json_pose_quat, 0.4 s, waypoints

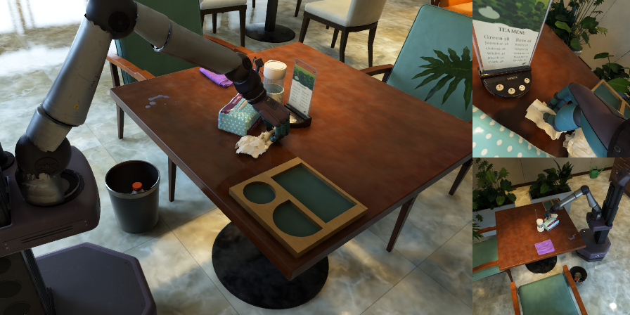R 666 -37 765, 12 10 -99, 67 -74 0, 0, tips 18 39 124, 21 55 125, 5 51 121, -12 48 117, -25 52 107. Base. Camera 86 -814 1402, 40 68 -61, 88 -46 7
{"arm": {"position": [0.666, -0.037, 0.765], "rotation": [0.028, -0.931, -0.357, -0.073], "gripper": 0.000, "thumb": [0.018, 0.039, 0.124], "index": [0.021, 0.055, 0.125], "middle": [0.005, 0.051, 0.121], "ring": [-0.012, 0.048, 0.117], "little": [-0.025, 0.052, 0.107]}, "base": [0.000, 0.000, 0.000]}

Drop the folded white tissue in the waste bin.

{"arm": {"position": [0.666, -0.037, 0.841], "rotation": [0.028, -0.931, -0.357, -0.072], "thumb": [0.018, 0.043, 0.123], "index": [0.021, 0.047, 0.122], "middle": [0.005, 0.048, 0.120], "ring": [-0.012, 0.048, 0.116]}}
